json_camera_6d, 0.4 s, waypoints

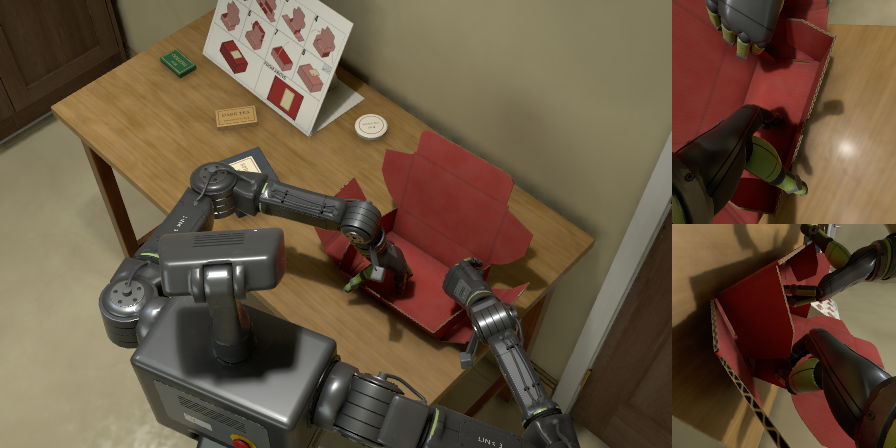R 281 119 1704, 46 -13 88, -81 -47 35, 0, tips 17 42 123, 22 53 126, 5 53 124, -11 40 117, -28 50 110. L 81 132 1729, -33 62 71, -92 -3 -40, 96, tips 16 13 123, 21 -106 124, 4 -107 124, -12 -107 121, -28 -105 102. Base. Camera 1497, -1 -60 -80
{"right": {"position": [0.281, 0.119, 1.704], "rotation": [-0.368, 0.874, 0.316, -0.811, -0.469, 0.351], "gripper": 0.000, "thumb": [0.017, 0.042, 0.123], "index": [0.022, 0.053, 0.126], "middle": [0.005, 0.053, 0.124], "ring": [-0.011, 0.040, 0.117], "little": [-0.028, 0.050, 0.110]}, "left": {"position": [0.081, 0.132, 1.729], "rotation": [0.223, 0.785, -0.578, -0.917, -0.031, -0.397], "gripper": 0.096, "thumb": [0.016, 0.013, 0.123], "index": [0.021, -0.106, 0.124], "middle": [0.004, -0.107, 0.124], "ring": [-0.012, -0.107, 0.121], "little": [-0.028, -0.105, 0.102]}, "base": [0.000, 0.000, 0.000]}

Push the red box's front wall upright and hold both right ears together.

{"right": {"position": [0.278, 0.125, 1.710], "rotation": [-0.384, 0.877, 0.288, -0.811, -0.469, 0.349], "gripper": 0.000, "thumb": [0.022, 0.080, 0.099], "index": [0.018, 0.027, 0.112], "middle": [0.005, 0.042, 0.118], "ring": [-0.012, 0.045, 0.121], "little": [-0.028, 0.050, 0.110]}, "left": {"position": [0.073, 0.130, 1.747], "rotation": [-0.023, 0.799, -0.601, -0.910, -0.265, -0.318], "gripper": 0.096, "thumb": [0.015, 0.012, 0.123], "index": [0.021, -0.106, 0.124], "middle": [0.003, -0.122, 0.123], "ring": [-0.013, -0.106, 0.121], "little": [-0.028, -0.105, 0.102]}, "base": [0.000, 0.000, 0.000]}
